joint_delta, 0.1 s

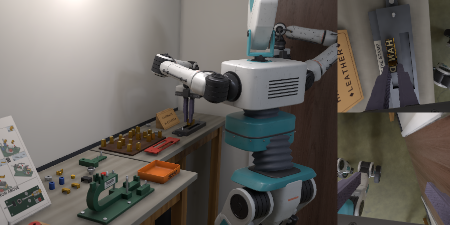R joints 10 115 20 125 -52 98 -139, 280 -340 241, 0 0 -100, 0 -100 0, 128. L joints 100 10 -104 76 -78 81 2, 502 15 50, 0 0 -100, -89 -46 0, 14. Torso joints 333. Base. Camera -1238 1365 632, 79 -56 -24, -57 -82 2

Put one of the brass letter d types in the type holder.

L494500499496499495501486 B500500500
